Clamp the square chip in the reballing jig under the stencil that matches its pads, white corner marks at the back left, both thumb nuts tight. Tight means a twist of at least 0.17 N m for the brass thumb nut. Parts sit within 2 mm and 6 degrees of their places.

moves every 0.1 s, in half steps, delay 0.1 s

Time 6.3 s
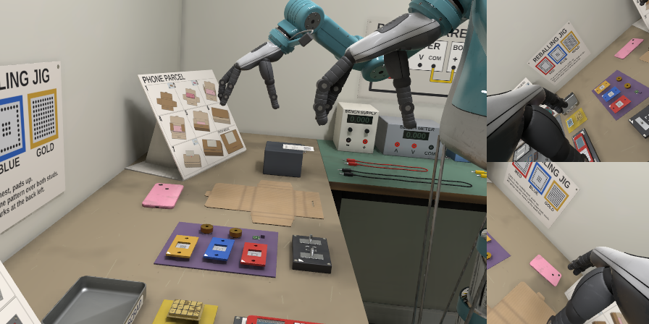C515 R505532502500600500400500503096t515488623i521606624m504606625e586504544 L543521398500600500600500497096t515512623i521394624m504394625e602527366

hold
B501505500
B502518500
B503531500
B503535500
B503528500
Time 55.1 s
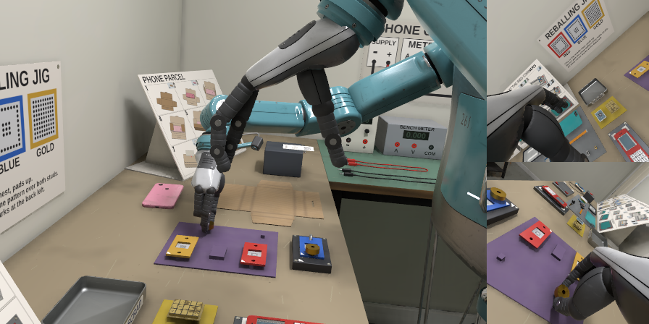C515 R489584452500600500480500402009t515529624i516563626m506544566e556535503 L512527362508600500600492497096t515512623i521394624m504394625e569518314

R542454493500470500500m500501498
R573468486500454500500
R594486481500442500500
R604496478500434498500
R606500478500432498500
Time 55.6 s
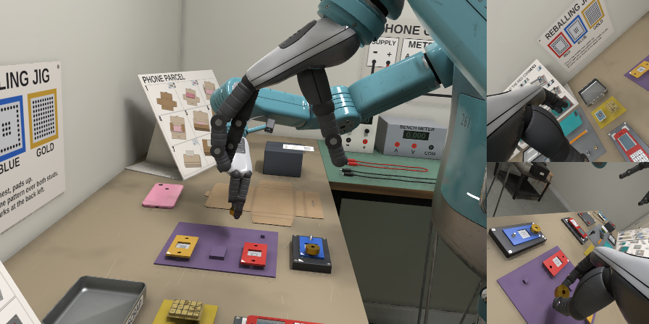C515 R505576449499600500516500401010t515529624i515563626m506545563e557535508 L512527362508600500600492497096t515512623i521394624m504394625e569519314

R608502478500434498500
R604502480500436498500
R596502481500440498500
R581504483500456498500
R563508487500474498500
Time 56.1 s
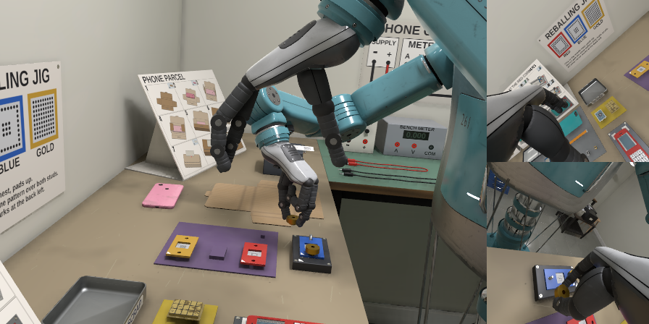C515 R531576443499600499567500425010t515529624i515563626m506545563e560539509 L512527362508600500600492497096t515512623i521394624m504394625e569519314

R539514492502488498500
R518518496
hold
hold
R500500500
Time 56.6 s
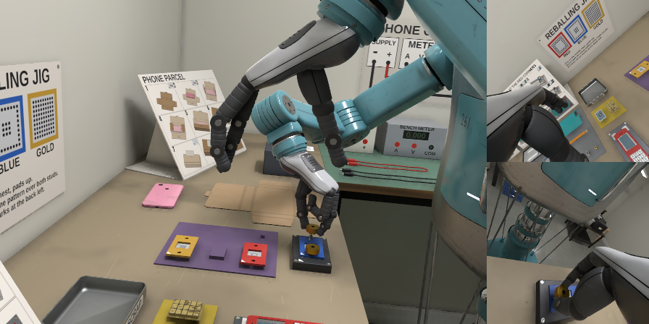C515 R538579442500600500572500431010t515529624i515563626m506545563e563542508 L512527362508600500600492497096t515512623i521394624m504394625e569519314

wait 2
R498502500
hold
R498506498
R498508498
R500510500
R500508500
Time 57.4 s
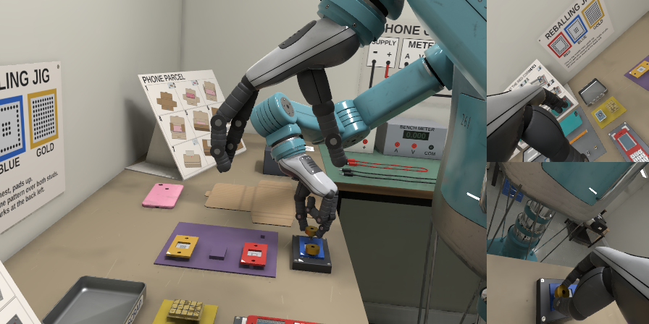C515 R538580441500600500572500431010t515529624i515563626m506545563e563543508 L512527362508600500600492497096t515512623i521394624m504394625e569519314

R500508500
R500506500
R500504500
R500500500
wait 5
R468500502t501506499i501494499
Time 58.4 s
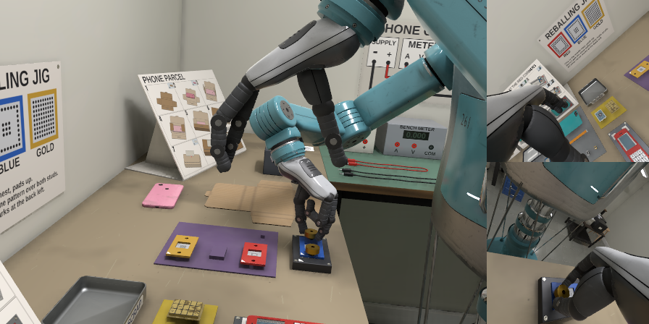C515 R538582441500600500572500431010t516529624i515563626m506545563e563543508 L512527362508600500600492497096t515512623i521394624m504394625e569519314

R440500505t500501500i500499500
R438502519t499497500i500498499
R464502538t499494501i500498499
R505500544t500492501i500506500m500500502
R535498538t500491501i500509500m500500504
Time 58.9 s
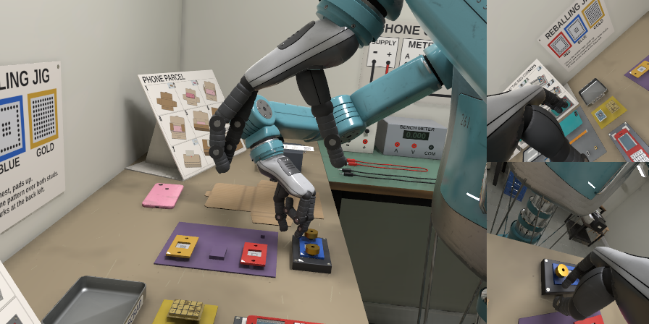C515 R528582445501600500572499431010t516529624i515564626m506545563e559539506 L512527362508600500600492497096t515512623i521394624m504394625e569519314

R548500515t500494500m500497506
R545502489i500508500m500499507
R522502465i499508501
R493502453i499508500m500501504
R465500460i498507500m500501503
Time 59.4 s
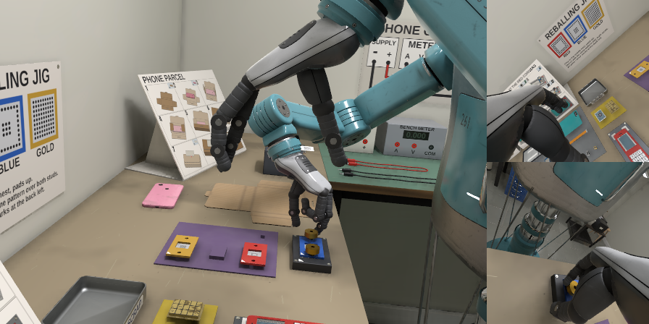C515 R537582447500600500572500431020t515521624i516570625m506543571e564543512 L512527362508600500600492497096t515512623i521394624m504394625e569519314

R449500480
R457500509i499498500m500500501
R475500531i500496500
R507500542i501496500
R535500538i501496500
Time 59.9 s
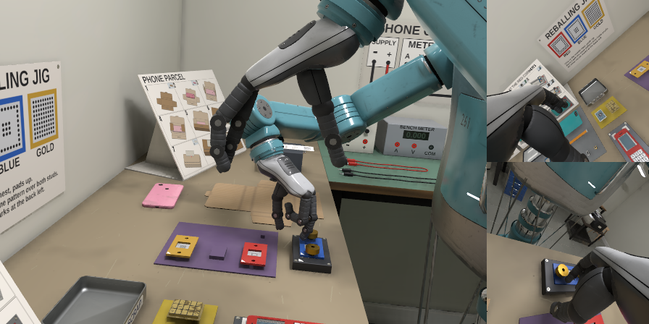C515 R528582445500600500572500431024t515521624i514576625m506543574e559539506 L512527362508600500600492497096t515512623i521394624m504394625e569519314

R554504518
R553504490500498500500
R526504465i500506501
R495502452i499507501
R465500460i499507501
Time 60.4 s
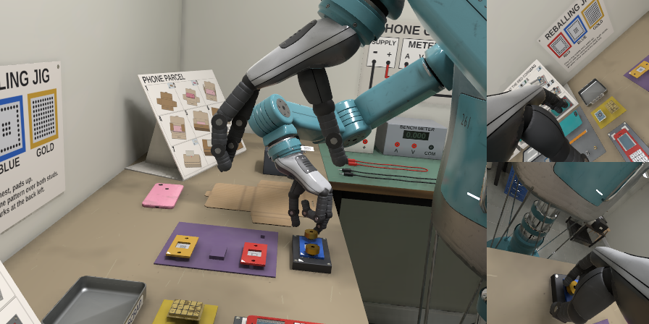C515 R537582447500600500572500431020t515521624i517568625m506543574e564543512 L512527362508600500600492497096t515512623i521394624m504394625e569519314

R449500478i498501500
R457500509i499497500
R475500531i500497500
R507500542i500497500
R535500538
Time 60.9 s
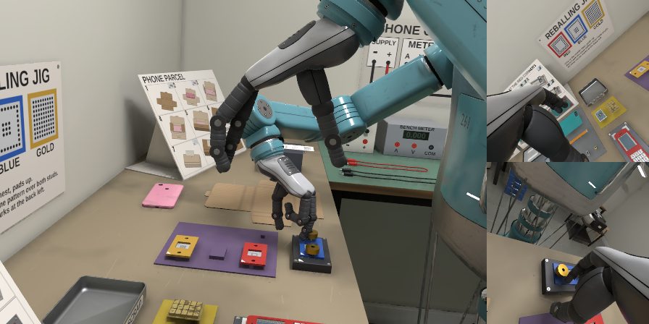C515 R528582445500600500572500431023t515521624i515575626m506543574e560540506 L512527362508600500600492497096t515512623i521394624m504394625e569519314

R554502518i501499500
R551504490i501504500
R526504465i500506500
R495502452i499508501
R467500459i498507501
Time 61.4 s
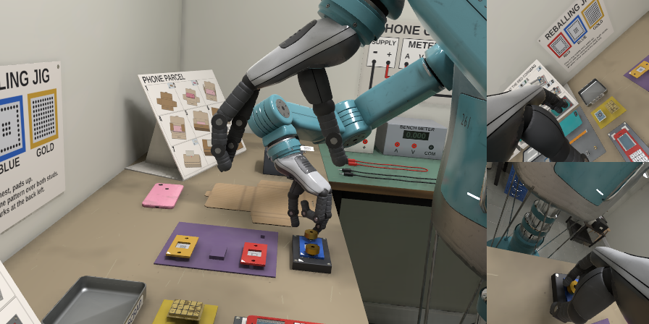C515 R536582448500600500572500431020t515521624i517568625m506543574e564543511 L512527362508600500600492497096t515512623i521394624m504394625e569519314

R449500476i498501500
R457500507i499497500
R475500529i500496500
R509500541
R537500538i501497499
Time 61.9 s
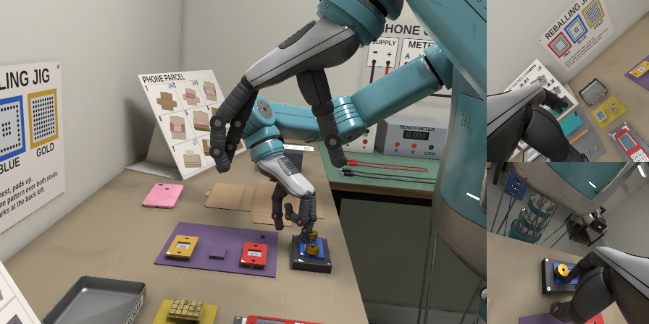C515 R528582445500600500572500431023t515521624i515575626m506543574e560540505 L512527362508600500600492497096t515512623i521394624m504394625e569519314

R552502518
R551504490
R524502465i500507501
R495502452i499508502
R467500459
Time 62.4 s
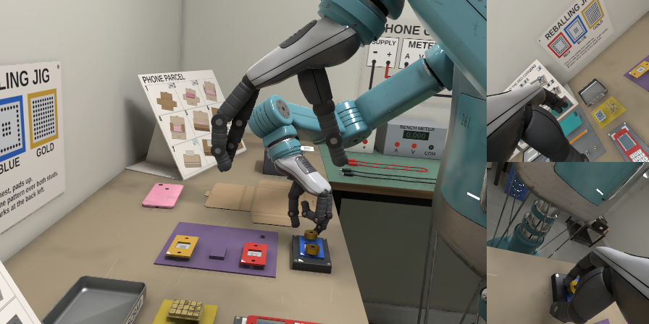C515 R536582447500600500572500431020t515521624i517569624m506543574e564543511 L512527362508600500600492497096t515512623i521394624m504394625e569519314

R451500477i498500500
R457500507i499497500
R475500531i499496500
R509500541i500497500
R537500538
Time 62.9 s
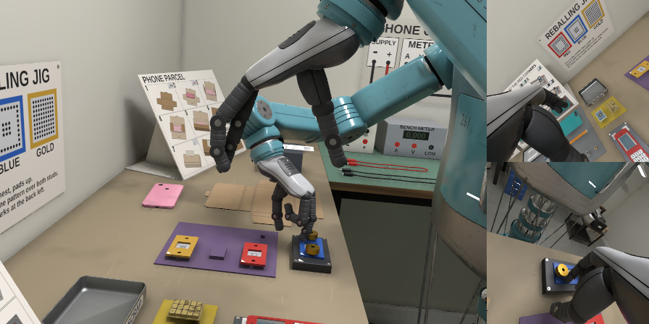C515 R528582445500600500572500431023t515521624i515575626m506543574e560540505 L512527362508600500600492497096t515512623i521394624m504394625e569519314

R552504518i501500499e525514539
R551504490
R524502463i500507501
R495500452i500508501
R467498457i499507501
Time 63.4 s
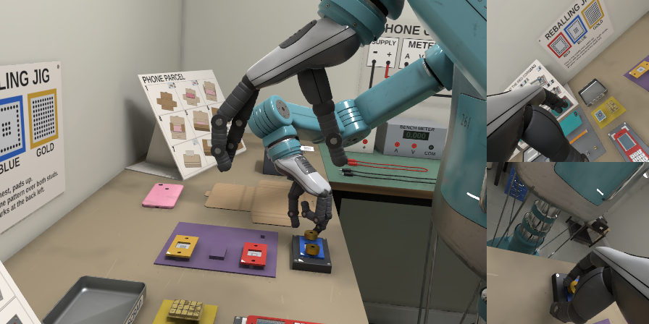C515 R536583448500600500573500431020t515521624i517568624m506543574e564543512 L512527362508600500600492497096t515512623i521394624m504394625e569519314

R449500476i498501500
R454500505i499497500
R473500531i499496500
R507500543
R537500540i500497500
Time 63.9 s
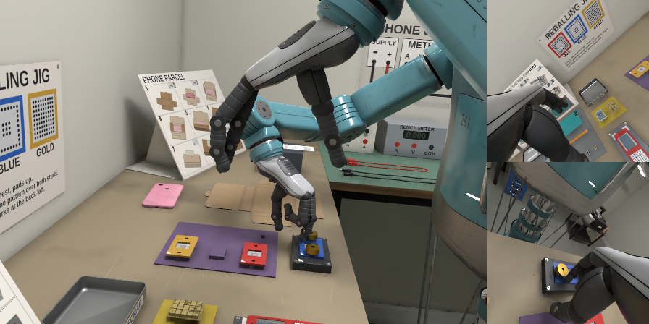C515 R527583445500600500572500431023t515521624i515575626m506543574e559540505 L512527362508600500600492497096t515512623i521394624m504394625e569519314

R554502518
R553502490
R526502463i500505500
R494502450i500505500
R465500458i499505500
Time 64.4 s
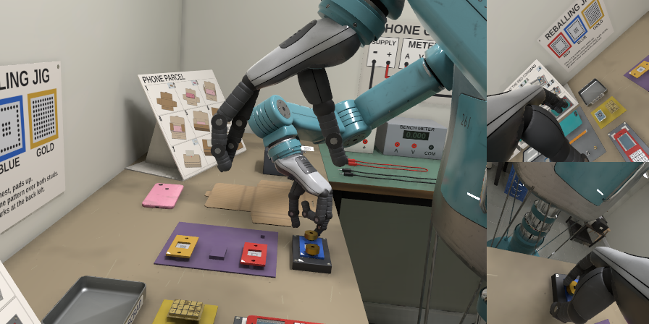C515 R537583447500600500572500431020t515521624i516569625m506543574e564543512 L512527362508600500600492497096t515512623i521394624m504394625e569519314

R447498478
R453500509i499497500
R473500531i500497500
R507500543
R537500542
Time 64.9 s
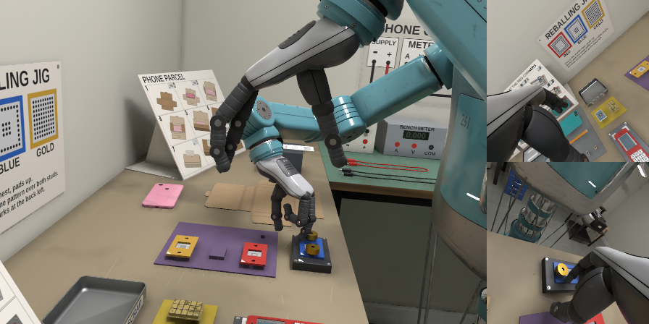C515 R527583445500600500572500431023t515521624i515574625m506543574e559540505 L512527362508600500600492497096t515512623i521394624m504394625e569519314

R557502520
R555502490
R533502458i500505501
R514498444
R502482462
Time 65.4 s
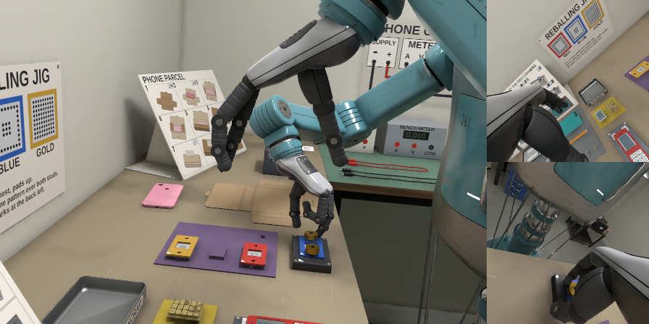C515 R537583447500600500572500431022t515521624i516572625m506543574e565544511 L512527362508600500600492497096t515512623i521394624m504394625e569519314

R501468488i500499500
R500474500
hold
R500498500
hold
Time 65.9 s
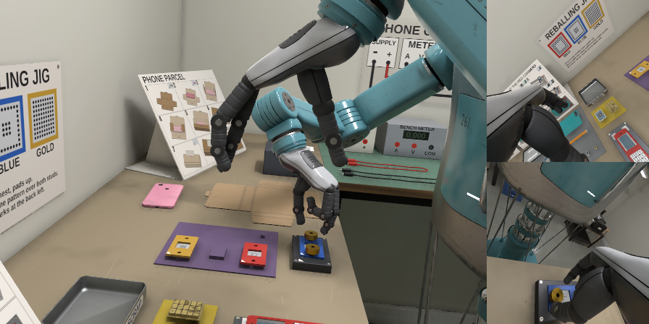C515 R537578442500600500572500431022t515521624i516573626m506543574e562542508 L512527362508600500600492497096t515512623i521394624m504394625e569519314

hold
Rt500497501i500505501m500500504
Rt499487502i501515502m499505523
Rt500476501i504522501m498528544
Rt500472498i507525498m499552544
Rt500480497i506518497m501552526
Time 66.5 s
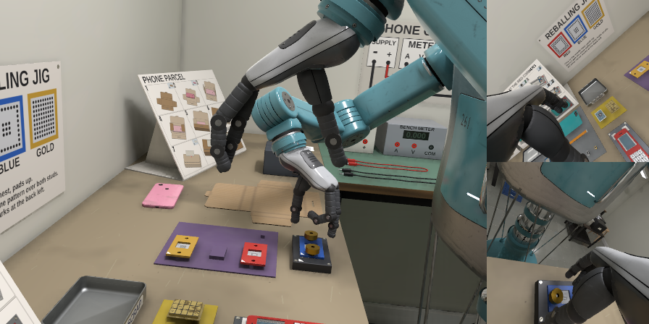C515 R538578442500600500572500431057t515503626i518592627m504557610e562542508 L512527362508600500600492497096t515512623i521394624m504394625e569519314

Ri504510497m502536507
Rt500496499m502517500
hold
Rt500502500i501499500m500497499
R500502500t500508502i501494500m500490500
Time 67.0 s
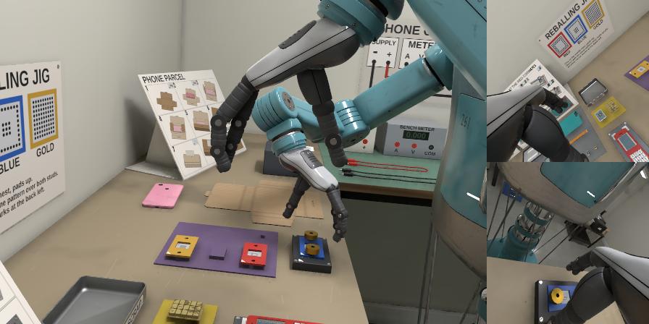C515 R538578442500600500572500431096t515488623i523602626m507605626e562542508 L512527362508600500600492497096t515512623i521394624m504394625e569519314

R500504500t500513501i501492499m500488500
R500506500t500514501i500493499m500488500
Rt500511500i500492499m500488500
R500504500t500510500i500489500m500488500
R500504500t500511500i500488500m500488500
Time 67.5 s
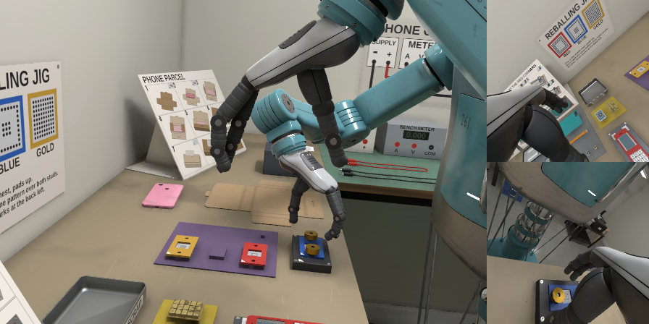C515 R538579442500600500572500431068t515505625i524589625m506587625e563543508 L512527362508600500600492497096t515512623i521394624m504394625e569519314

R500506500t500510500i500488500m500488500
Rt500509500i500488500m500488500
R500504500t500509500i500489500m500495500
R500504500t500510500i500495500m500495500
R500506500t500501499m500497499
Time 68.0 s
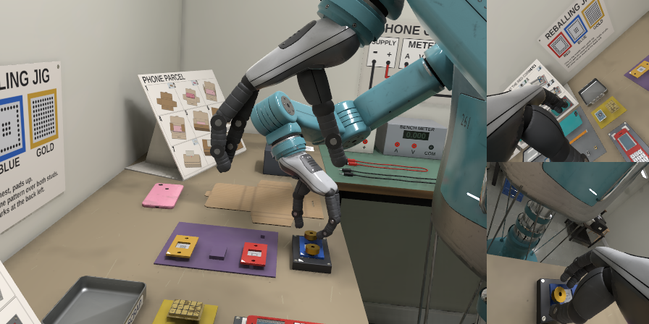C515 R538580442500600500572500431036t515520625i524570626m506571626e563543508 L512527362508600500600492497096t515512623i521394624m504394625e569519314

R500506500t501509498i499494499m500493498
Rt500502500i500499500m500499500
R500504498t500510498i500496499m500497499
R500504498t499499501i500502500m500502501
R500506500
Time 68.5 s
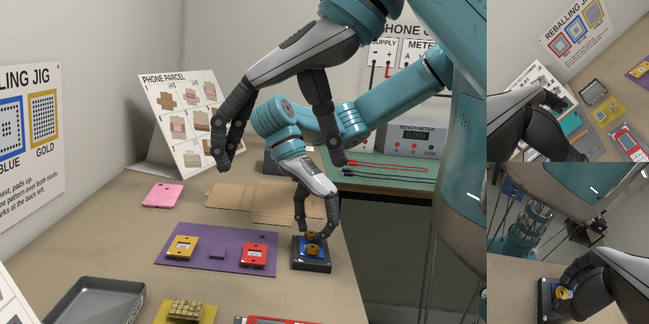C515 R538581442500600500572500431023t515528623i524566625m506566624e563543508 L512527362508600500600492497096t515512623i521394624m504394625e569519314

hold
R500504500
R500504500
R500506500
hold
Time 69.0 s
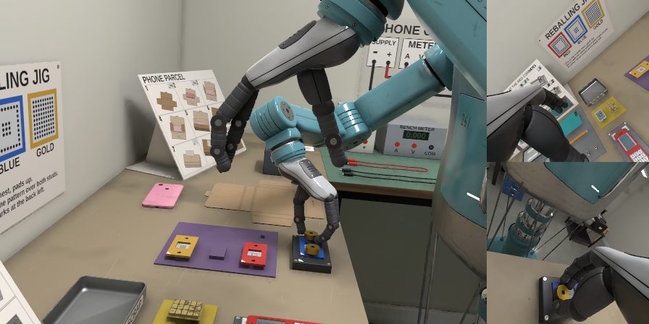C515 R538582442500600500572500431028t515525625i523568625m506568625e563544508 L512527362508600500600492497096t515512623i521394624m504394625e569519314

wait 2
Rt500507499i500496500m500495500
hold
Rt500506500m500495500
Rt500499500i500496500m500495500
Rm500500499
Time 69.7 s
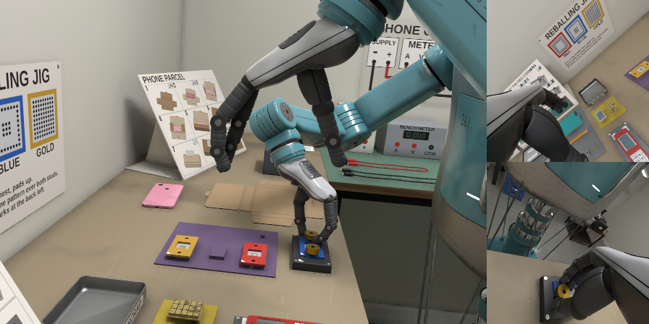C515 R537583442500600500572500431020t515528625i523565625m506564626e564544508 L512527362508600500600492497096t515512623i521394624m504394625e569519314

Ri500496500m500500499
Rt501508499i500499500m500497499
Rt502518495i499496498m500492497
Rt502521494i499493498m499490497
Ri499493498
Ri499492497m499490496
Rt502519494
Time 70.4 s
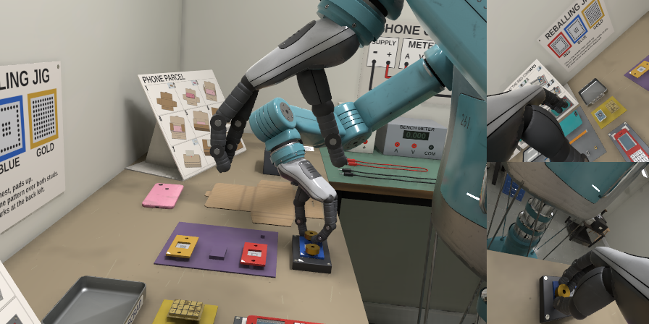C515 R537583442500600500572500431017t515530624i524562625m506562625e563544508 L512527362508600500600492497096t515512623i521394624m504394625e569519314

Rt502520494m500490496
Rt502521493
hold
R502500500500516500500t502522493i499492498m500489496
R502500500500542500500t502522492m500489495
R502500500500562500500t502523492i498491497
R502500500500570500500t503525491i498490497m499488495
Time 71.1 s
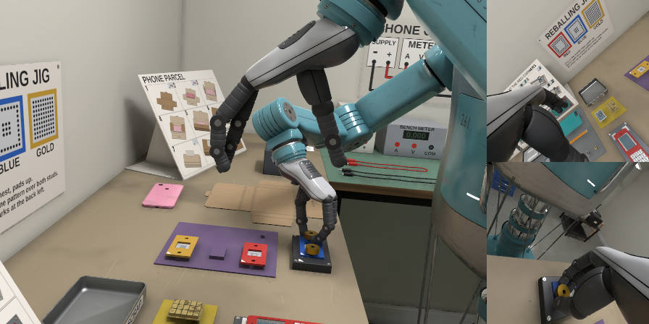C515 R537583442500600500563500422016t515530624i524562625m506561625e566545510 L512527362508600500600492497096t515512623i521394624m504394625e569519314

R502500500500572500500t503526490m499487494
R502500500498572498500
R502500500498570500500i498490496
R502498500500570500500
R502498498500570500500
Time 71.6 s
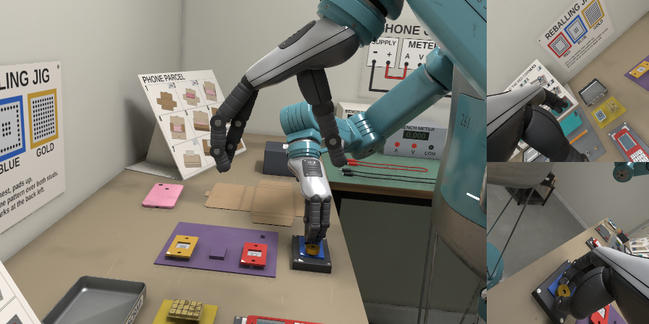C515 R537583442500600500504500400016t515530624i524561625m506562625e577551519 L512527362508600500600492497096t515512623i521394624m504394625e569519314

R502500498500572500500
R502498498498572500500
R502498498498572500500
R502498498500570500500
R500498498500570500500
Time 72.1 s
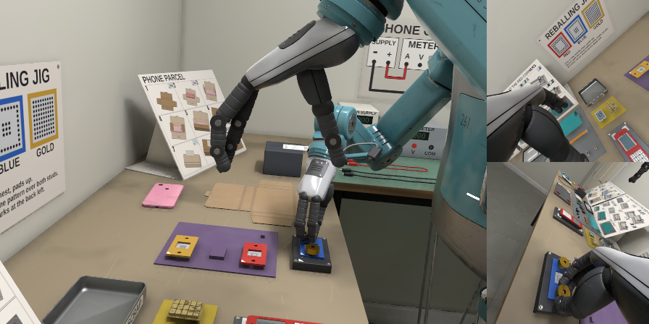C515 R537583442500600500444500417016t515531624i523562625m506562625e588558519 L512527362508600500600492497096t515512623i521394624m504394625e569519314

R500498498500572500500
R502498498500572500500
R502498498500572500500
R500498498500572500500
R500498498500556502500t502524491
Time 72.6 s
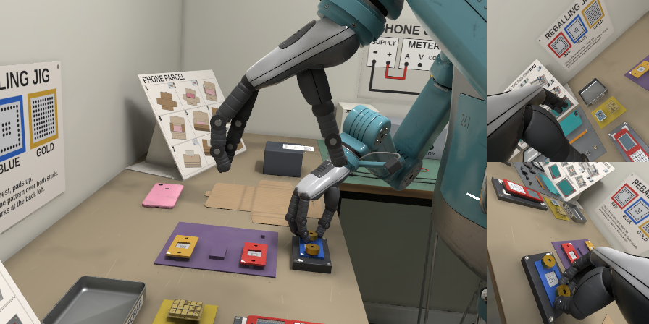C515 R538583442500600499405500467016t515531624i523562625m506562625e597566505 L512527362508600500600492497096t515512623i521394624m504394625e569519314

R502498500500528502500
hold
hold
hold
R500498500502526500500
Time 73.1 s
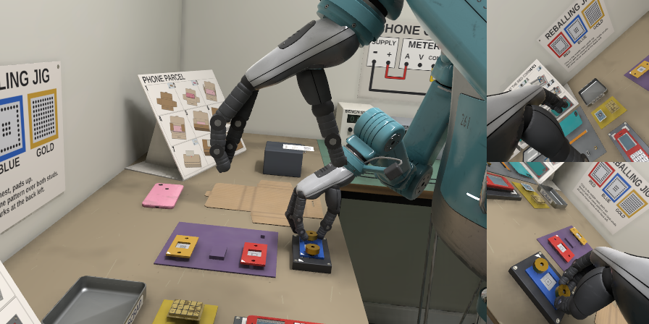C515 R538583442500600499400499492016t514531624i523562625m506562625e599568498 L512527362508600500600492497096t515512623i521394624m504394625e569519314

R500498500502552498500
R500498498500562500500
R500498500500558500500t504524491m500485493
R500498500500538500500
hold
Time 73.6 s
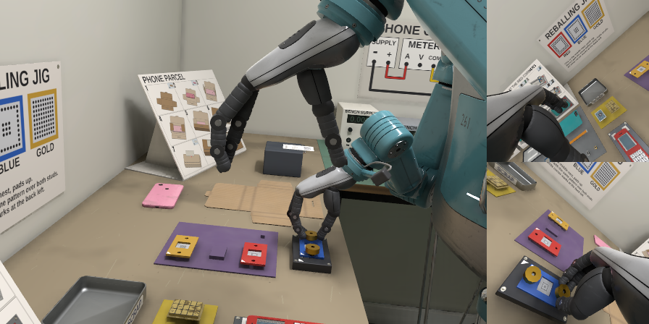C515 R538583442500600500406500534016t512531624i524562625m507562625e601568486 L512527362508600499600492497096t515512623i521394624m504394625e569519314

hold
R500498500t506518494i499492497m499489495
R500496502t502506498i500497499m499496498
R500494502t500499500i500501500m500501500
R500492502t499499500i499501500m500501500
R500488500t499499500i499502500m500502500e490498503
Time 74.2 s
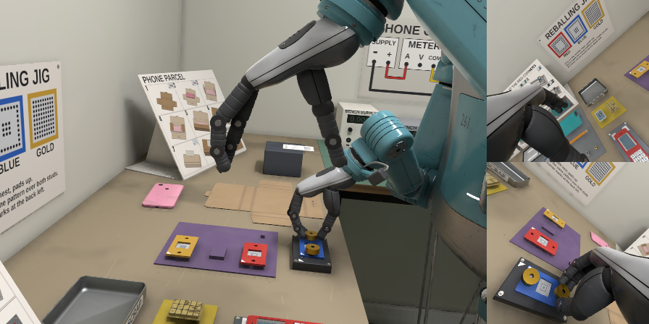C515 R538582442500600500407500536018t512530624i524563625m507563625e601568484 L512527362508600500600492497096t515512623i521394624m504394625e569519314

R500488500500496500500t500498500i500502500m500502500
R500490500500482500500t501495500i500506500m500506500
R500494500500464500500t502489500i500511500m500511500
R500496502500442500500t503486501i500515501m500514500
R500498502500424500500i500510501
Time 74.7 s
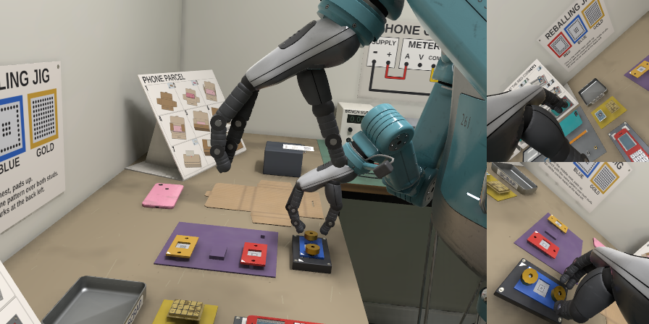C515 R538580442500600500403500524031t512524624i524570625m507570625e599568488 L512527362508600500600492497096t515512623i521394624m504394625e569519314

R500498500500414500500t502494500i500505500m499506500
R500496500500412500500m499502500e472478588
R500496500498410500500
R500498502498410498500
R500498500500412498500
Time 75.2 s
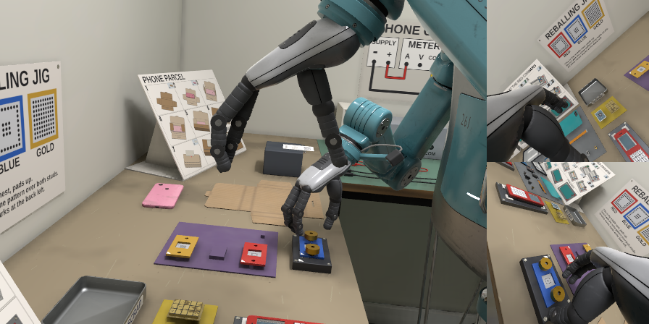C515 R538579442499600500413500451052t515513624i524580625m506580626e594564508 L512527362508600500600492497096t515512623i521394624m504394625e569519314

R500496500500416500500
R500496500498432500500
R498496500498450498500
R498498500500472498500
R500500498
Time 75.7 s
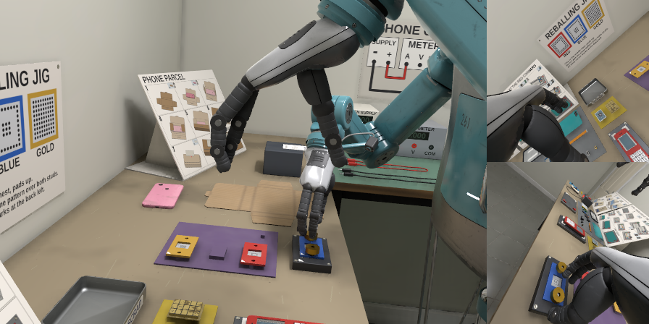C515 R538578442499600500462500408052t515513624i524580625m506580626e584555519 L512527362508600500600492497096t515512623i521394624m504394625e569519314

R500500498500498500500
hold
hold
hold
R500506500t500506500i500495500m500495500
R500510500500500498500
